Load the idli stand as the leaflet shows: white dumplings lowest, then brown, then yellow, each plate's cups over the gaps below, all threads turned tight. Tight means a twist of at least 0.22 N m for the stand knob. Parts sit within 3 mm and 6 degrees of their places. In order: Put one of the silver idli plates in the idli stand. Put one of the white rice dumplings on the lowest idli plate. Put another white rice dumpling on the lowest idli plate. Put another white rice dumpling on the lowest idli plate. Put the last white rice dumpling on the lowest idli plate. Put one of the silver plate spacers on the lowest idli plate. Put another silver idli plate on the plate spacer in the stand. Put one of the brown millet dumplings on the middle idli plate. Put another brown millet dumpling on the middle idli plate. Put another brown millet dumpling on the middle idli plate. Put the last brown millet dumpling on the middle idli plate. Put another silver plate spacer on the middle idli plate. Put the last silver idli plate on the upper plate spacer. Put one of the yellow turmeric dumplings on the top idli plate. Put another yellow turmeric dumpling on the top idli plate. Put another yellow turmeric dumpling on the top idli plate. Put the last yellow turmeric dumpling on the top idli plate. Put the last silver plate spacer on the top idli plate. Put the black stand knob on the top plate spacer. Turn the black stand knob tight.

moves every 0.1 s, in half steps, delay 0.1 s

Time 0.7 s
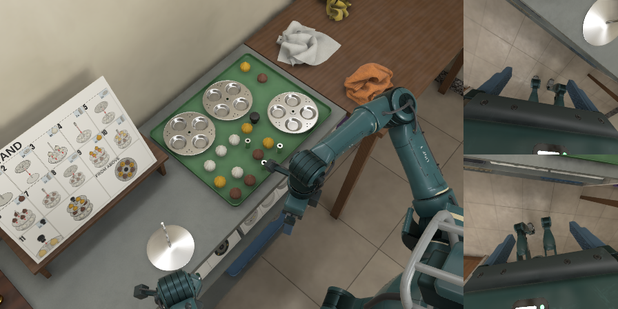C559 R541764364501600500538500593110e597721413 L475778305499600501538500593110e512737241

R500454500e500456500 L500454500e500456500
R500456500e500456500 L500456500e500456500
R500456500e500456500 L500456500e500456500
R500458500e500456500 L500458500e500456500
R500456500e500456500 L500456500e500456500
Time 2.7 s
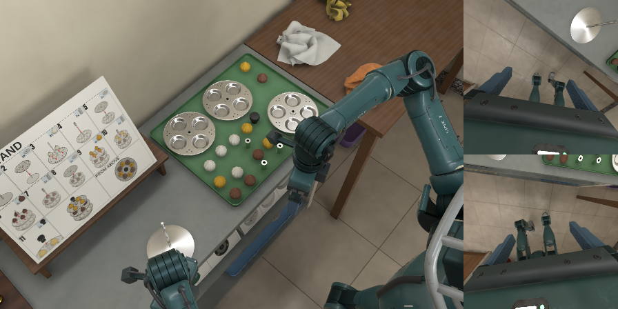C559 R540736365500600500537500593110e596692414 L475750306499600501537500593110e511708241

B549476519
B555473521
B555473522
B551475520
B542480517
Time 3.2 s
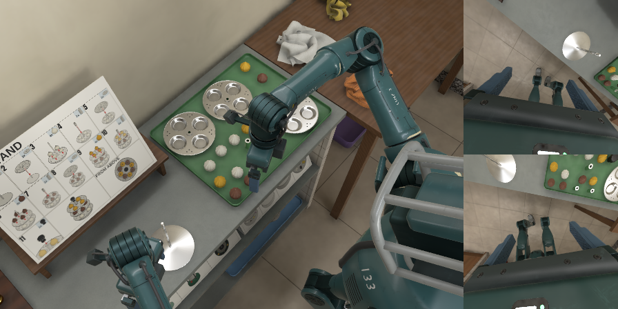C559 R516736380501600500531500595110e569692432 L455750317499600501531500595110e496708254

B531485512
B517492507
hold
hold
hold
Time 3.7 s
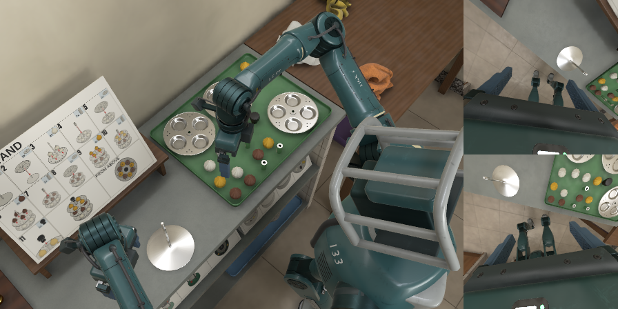C559 R502737388501600500527500596110e553692442 L443750322500600500527500596110e487708261

hold
hold
hold
hold
E493504
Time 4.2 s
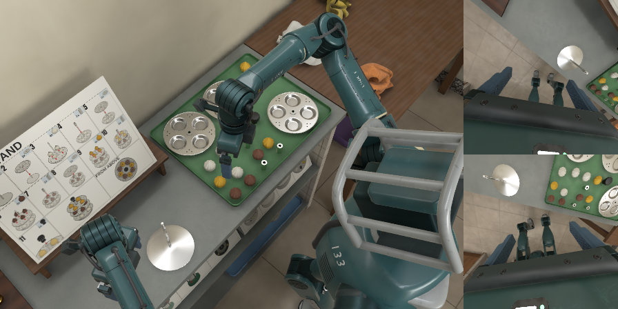C559 R503736387501600500527500596110e554692442 L444750321499600501527500596110e488708261

E475514
E456524
E451527
E464519
hold
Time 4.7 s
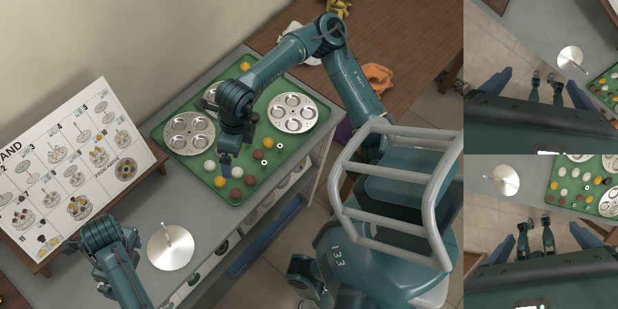C559 R503736387501600500527500596110e554692442 L444750321499600501527500596110e487708261

hold
hold
hold
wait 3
R500502497497500500500
R502504490493502498500
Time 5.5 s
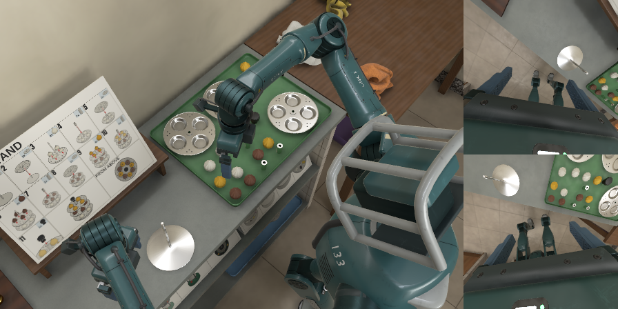C559 R503736387501600500527500596110e554692442 L444750321499600501527500596110e487708261

R504506480485506495500
R503506470476510495500e504508507
R503506462469514493500e507510510
R505504452461518489500e506514513
R504500445454524485500e506520516
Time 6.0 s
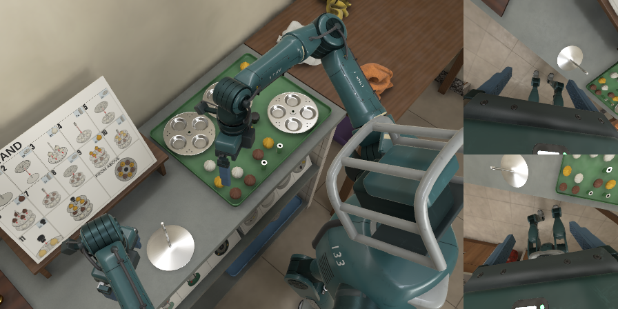C559 R504738380505598481535516592110e554694443 L444750321499600501527500596110e487708261

R502492439447530483500e509522519
R496480436440534478500e510526520
R486466437435540475500e512530522
R473452443429548469500e516532523
R460440455427556464500e516534523
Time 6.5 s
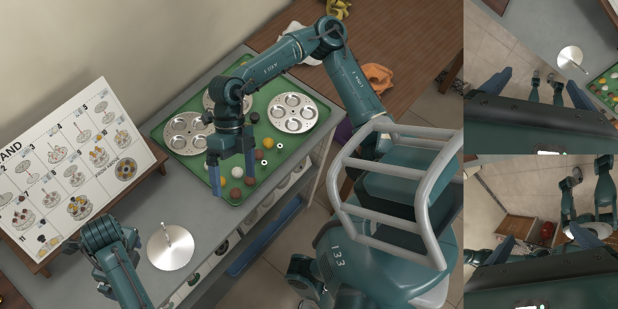C559 R503733364508574433566546560110e556700448 L444750321499600501527500596110e487708261

R442430474424562458500e519536524
R425426497422566452500e523538525
R406430528419570443500e521540524
R392442559420574438500e523540522
R380464591419578433500e529540523
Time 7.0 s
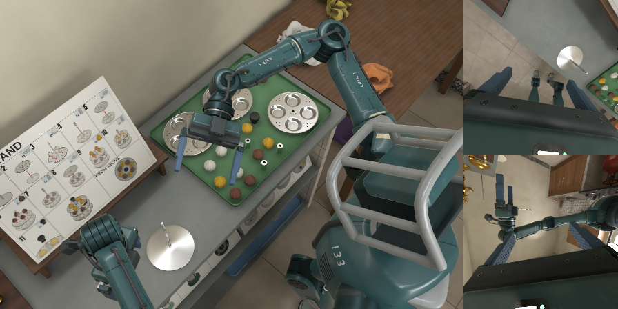C559 R484716363478519404596523483110e560708454 L444750321499600501527500596110e487708261

R379492623419580428500e533538522
R386526648420578424500e534538520
R399564666422578419500e536538519
R421600676422578417500e537538518
R453632675425576417500
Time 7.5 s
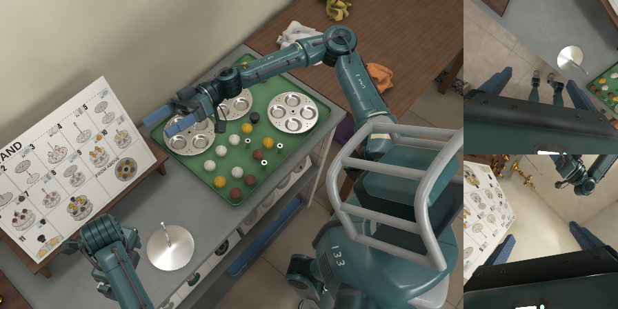C559 R455721397420498439548436440110e568718459 L444750321499600501527500596110e487708261

R486660666427574415500e535530512
R519676650428570414500e539526511
R547668621429564418500e538524509
R563646591427558428500e536522508
R567614566424556439500e531510504
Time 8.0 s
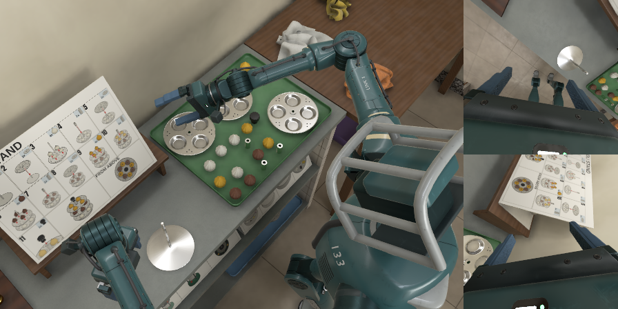C559 R457762435411542484458409493110e577725462 L444750321499600501527500596110e487708261

R568592546425554446500
R566572529430550455500
R564562518436546458500
R561554507442540463500
R554542503448536466500
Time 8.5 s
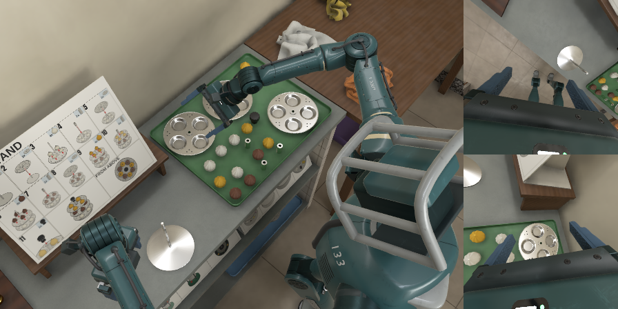C559 R475783444430570485440453565110e586728463 L444750321499600501527500596110e487708261

R550534498455530471500
R541526495462526475500
R533520495470520479500
R524514494477516483500
R517508495485510489500
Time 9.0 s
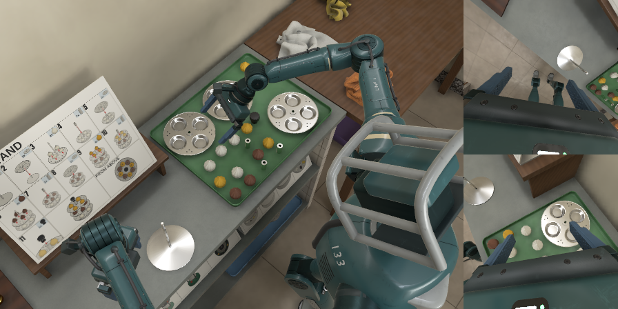C559 R485790444442578475451491587110e590730463 L444750321499600501527500596110e487708261

R510504496492506494500
hold
hold
R485508511501498501488e482494500 L503500473
R471518521501498501475e468496497 L506500444
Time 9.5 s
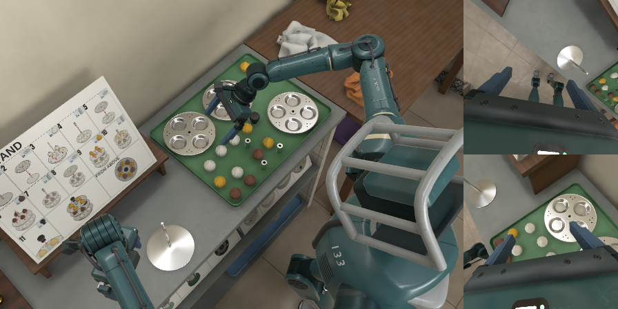C559 R488791443445579473456500590110e591730463 L444750321499600500527500596110e487708261

R462522526500500500500e455502498 L507500415
R460522528500500500473e456504496 L509502403
R460520530 L510498397
R460520530501500501478 L510498400
R460522528 L509500414
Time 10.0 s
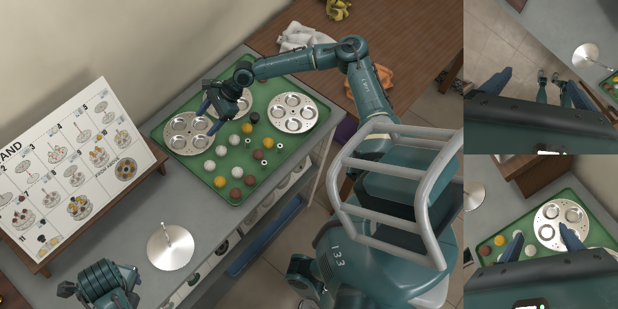C559 R478797450445579472455500589067e581730463 L447750298499600501527500596110e493710243

R460524528500500500482 L506500432
R462526529 L503500462
R462526529500502500486
R466528525 L500500500
R473530521
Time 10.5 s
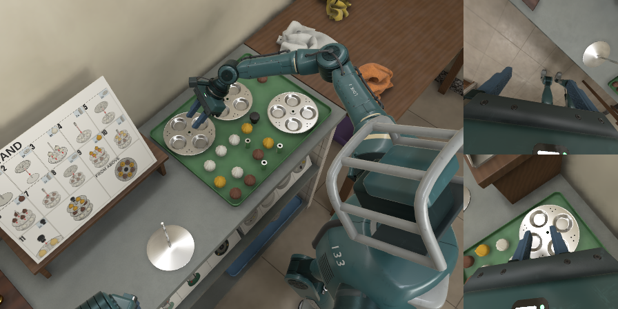C559 R468803457445579472455500589036e569734460 L448750287499600501527500596110e498712233

R484520512
hold
hold
hold
hold
R499516499
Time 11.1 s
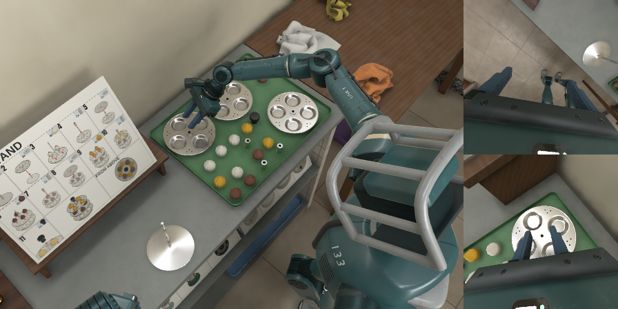C559 R465807459445579473455500590036e564738458 L448750287499600501527500596110e498712233

R499534496500500500497
R497548494
R496550496e481520490
R495542494
R497528497
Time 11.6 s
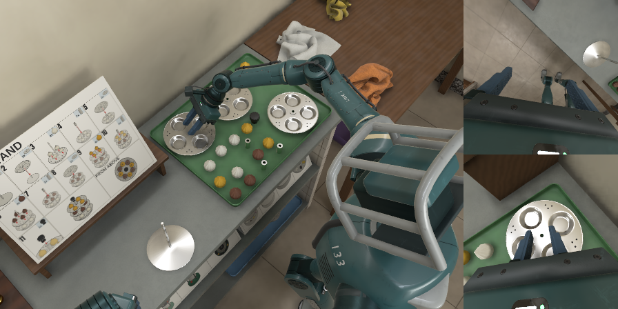C559 R464816458445579472455500589033e561742456 L448750287499600500527500596110e498712233

R499516499
hold
hold
R501500499500500500467
hold
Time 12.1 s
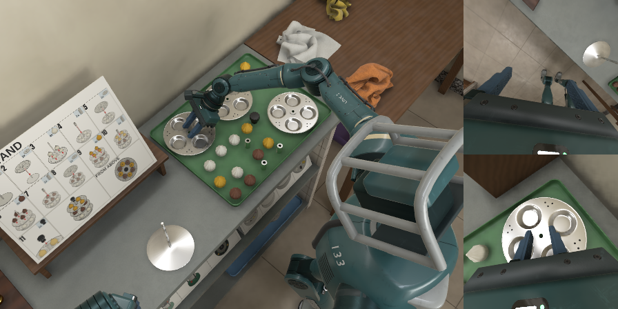C559 R464819458445579472455500589033e560744455 L448750287499600501527500596110e498712233

hold
hold
hold
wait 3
R499470501
R500438500
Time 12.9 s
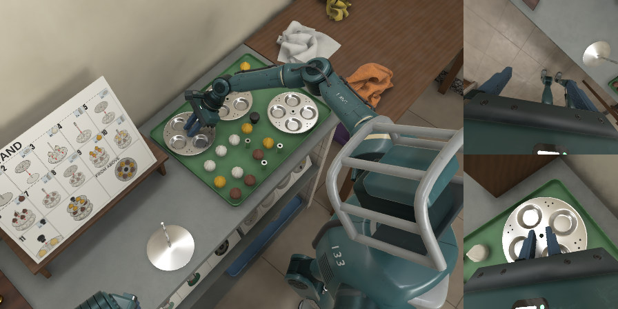C559 R464819458445579472455500589020e560744456 L448750287499600501527500596110e498712233

R500406500
R501396499e521450514
R500388500e521444511
R503390497
R514394485500498500500
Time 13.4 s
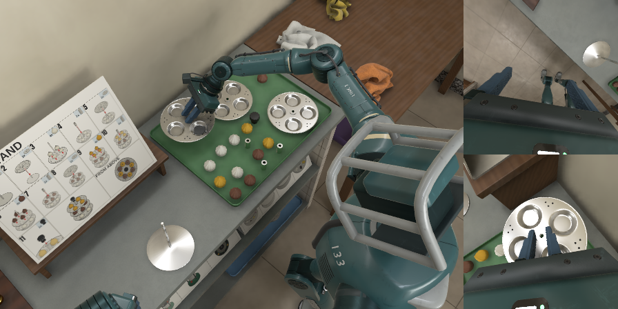C559 R464797458445579473456500590020e565732459 L448750287499600501527500596110e498712233

R527404470
R545418454499498501500
R558432439499498501500
R565442431500496500500e567484509
R562444425e561484505
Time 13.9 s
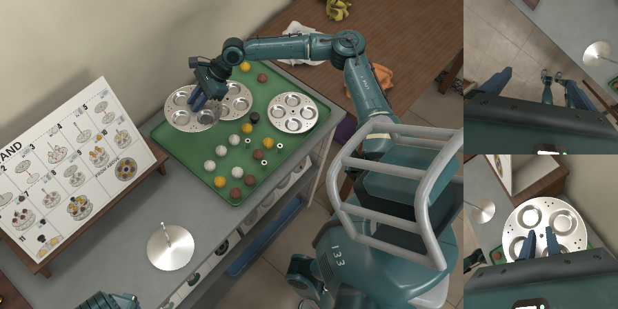C559 R472774449445579472455499589020e578724462 L448750287499600501527500596110e498712233

R554450416499496499500
R544458409
R526468401499496499500
R514478393500496500500
R497490389499496501500
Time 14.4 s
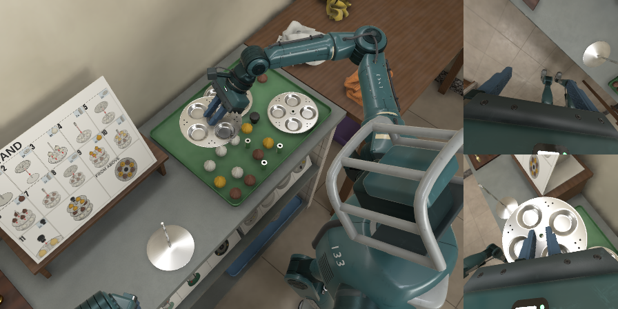C559 R485762428446579471453500588020e588721463 L448750287499600500527500596110e498713233

R487498390499496501500e447474492
R480506391e430468485
R476506393500496500500e422466479
R473510392e416470473
R472510394e413470466
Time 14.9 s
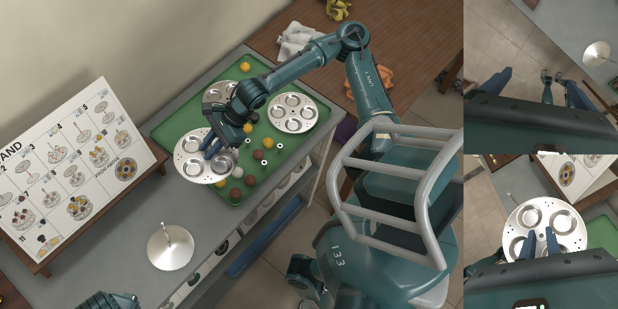C559 R483762400446579470450499587020e573715460 L448750287499600500527500596110e498712233

R464510400e409476458
R452510408497498500500e408480451
R441512416
R434512427
R431510430
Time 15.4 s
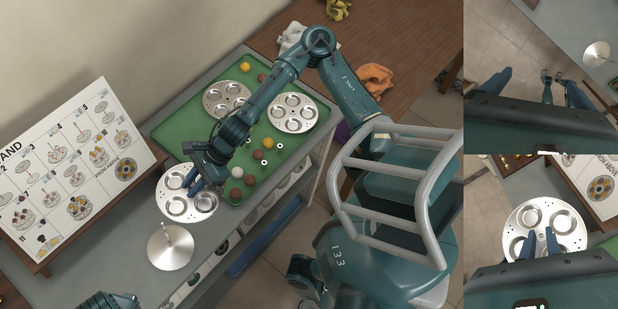C559 R472765374447579469449500586020e550709448 L448750287499600500527500596110e498712233

R433512434
R449522449e445506448
R468528470
R485520489
hold
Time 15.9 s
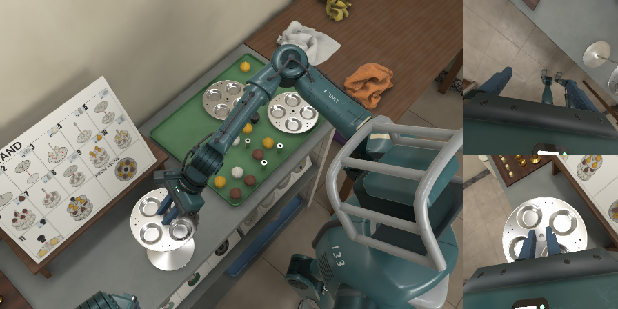C559 R458770359447579468449500586020e534710434 L448750286499600500527500596110e498712233

R499500501
hold
hold
R496508504
R490516507
R491518505
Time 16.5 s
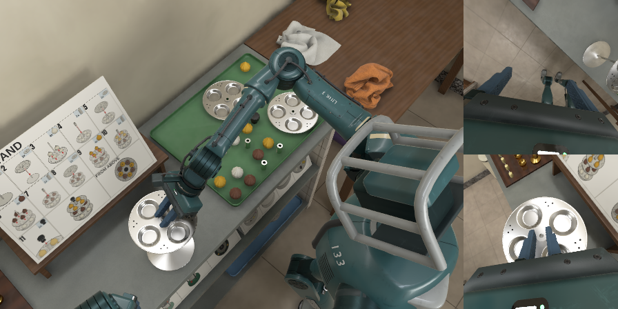C559 R457771359447578468449500586020e533711433 L448750287499600501527500596110e498712233

R497514503
R500510500
R500510500
hold
hold
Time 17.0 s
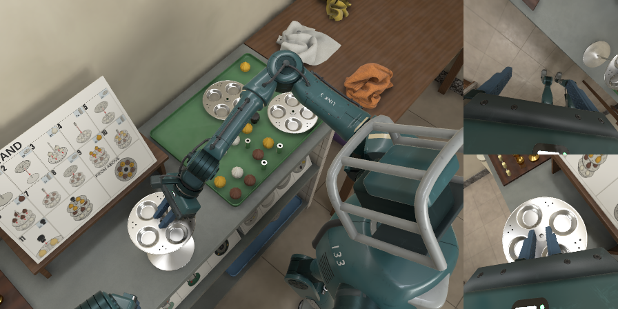C559 R456775360447578468449500586020e532714433 L448750287499600501527500596110e498712233

hold
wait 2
R500520500
R500544500
R499568501
R499578501e486534491
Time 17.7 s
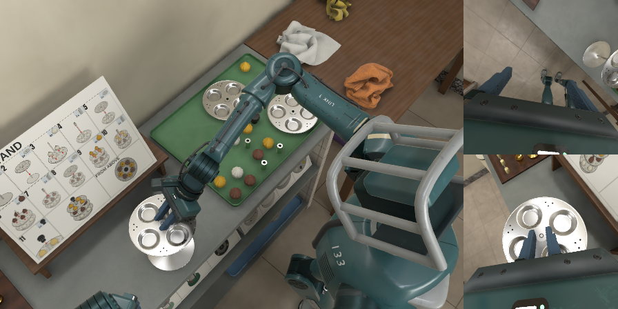C559 R456780360447579468449500586020e531716433 L448750287499600501527500596110e498712233

R499586501
R500586500
R501590501
R501586501
R500578500
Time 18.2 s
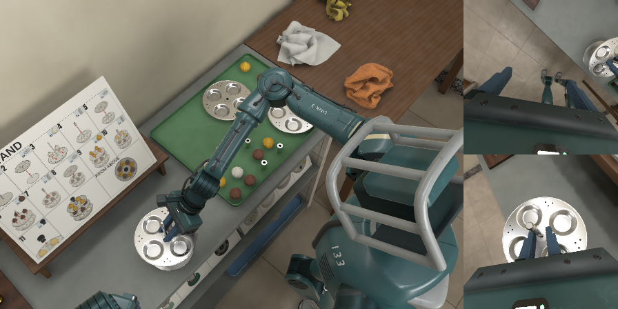C559 R456802360447579468449500586020e528728431 L448750287499600501527500596110e498712233

R499568501e492544485
R499548501e495528488
R500528500501500501512
R501514501
hold
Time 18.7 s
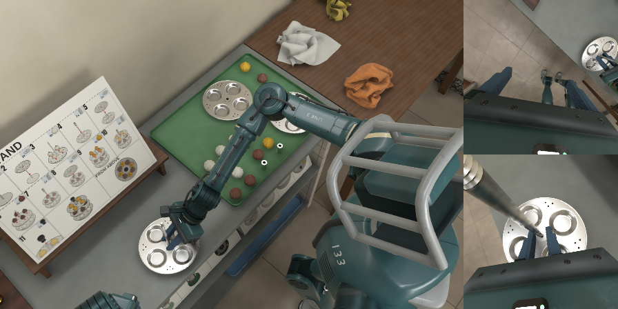C559 R456817360446578468449500586026e527738429 L448750287499600501527500596110e498712233

R501502501
hold
hold
R521484514501500499500
R542468532
R555458558502500496500
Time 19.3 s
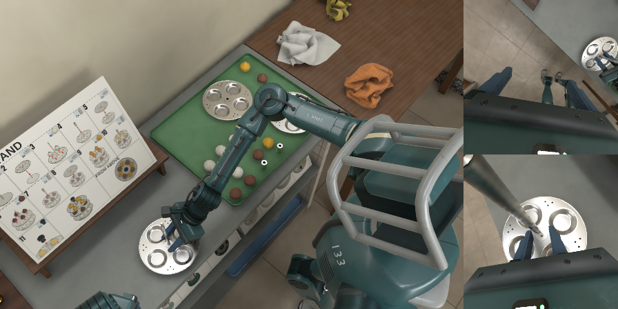C559 R457816361447579469449500586032e528738430 L448750286499600501527500596110e498712232

R561462577503500492504e555446564 Le501500501
R559472592506500489500e559442560 Le501500501
R553482600508500488500
R548488607508500485500
R545492610508500485505e573480548
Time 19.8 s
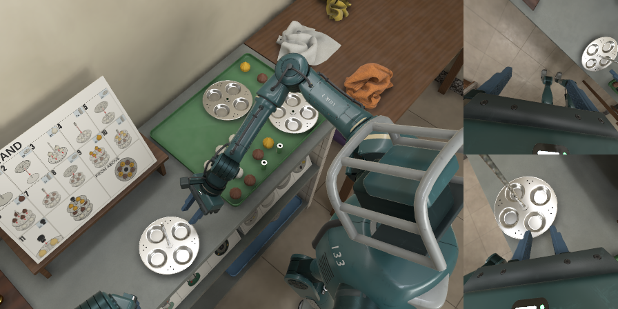C559 R472808381452583472449499586036e542726446 L448750286499600500527500596110e498712233

R544494611508500485500e576492545
R545496610508500485500
R544494609509500483500
R545496610509500483505e569510529
R544494611508500485500
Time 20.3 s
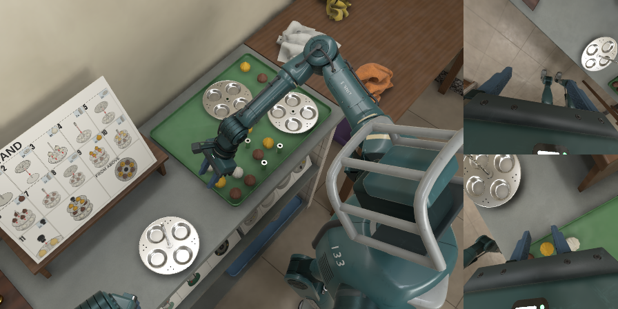C559 R483807410464591479449500586041e561723457 L448750287499600501527500596110e498712233

R547496611508502485503
R541500606509502486500
R536506597509500486500
R522522572506500489500
R508534544503500492500
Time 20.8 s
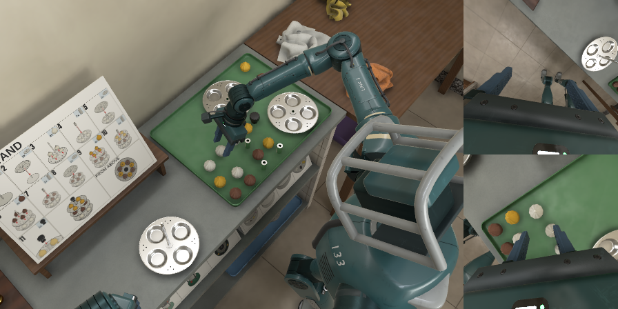C559 R494806437475596486449500586049e575726462 L448750286499600501527500596110e498712233

R500528521503500494500
hold
hold
hold
hold
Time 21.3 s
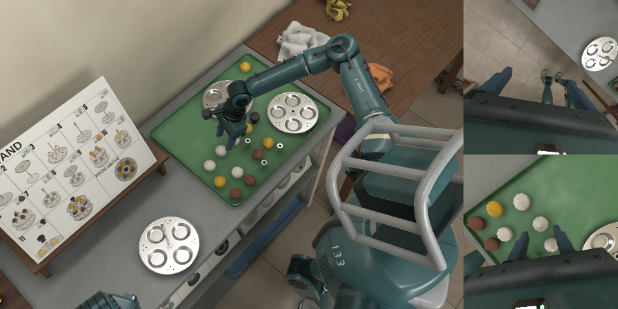C559 R495811443479597487449500586049e574727461 L448750286499600501527500596110e498712233

hold
R492522494e483502496
R485542489500500500497e469506493
R486550491e469514493
R490542495500500500497e479514495
R496524498e489508497
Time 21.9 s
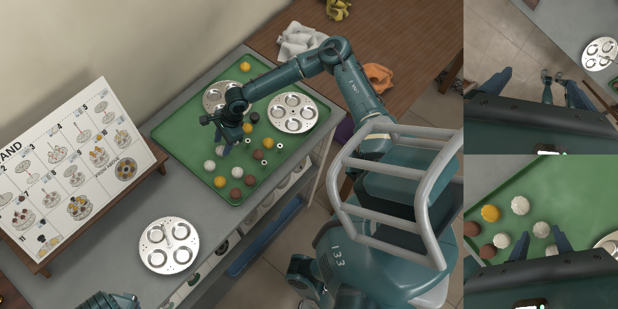C559 R492818441480597487449500586046e569729460 L448750286499600500527500596110e498712233

Re496500498
hold
R500498500501500501497
R500500500500500500496
hold
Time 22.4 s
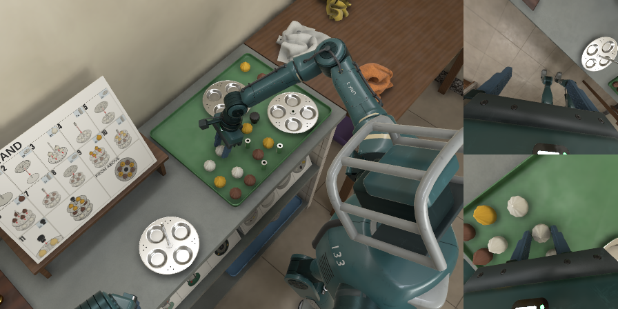C559 R492821441479597488449500586040e568730460 L448750287499600501527500596110e498712233

R500500500500500500497
hold
R500498500500500500497
hold
hold
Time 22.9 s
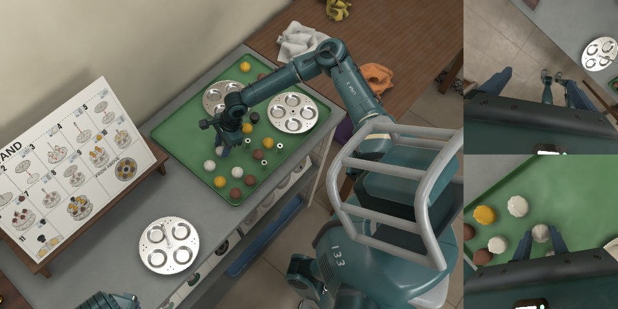C559 R492821441479597488449500586035e568730460 L448750287499600501527500596110e498712233

hold
R500500500500500500497
R500500500500500500496
R500500500500500500509
R500500500500500500497
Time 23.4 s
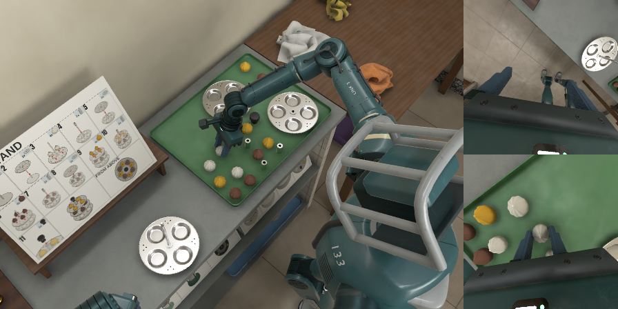C559 R492820441479597488449500586032e568730460 L448750287499600501527500596110e498712233

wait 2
R500500500500500500496
R500500500500500500509
R500500500500500500497
R500500500500500500496
R500500500500500500509
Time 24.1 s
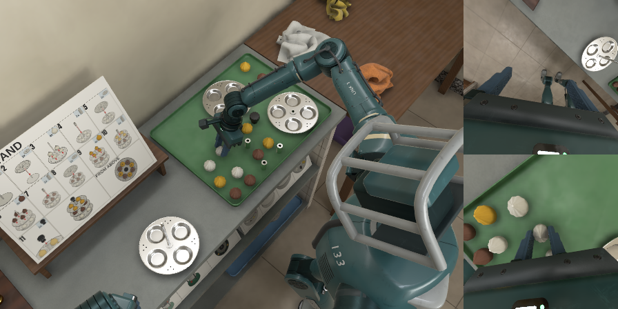C559 R492820441479597488449500586030e568730460 L448750287499600501527500596110e498712233

R499486499500500500497
R497460494
R493440474499500501496
R485436444500500500509
R476448419500500500509
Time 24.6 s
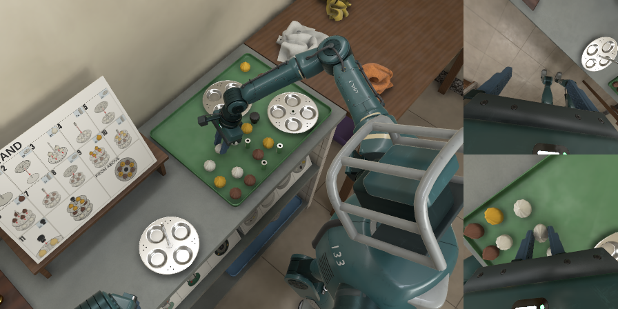C559 R491814439479597487449500586028e569727460 L448750287499600500527500596110e498712233

R470466404e451476482
R470486398500498500500e436482474
R469492394e432486470
R469496394e430490464
R469496394e426492456
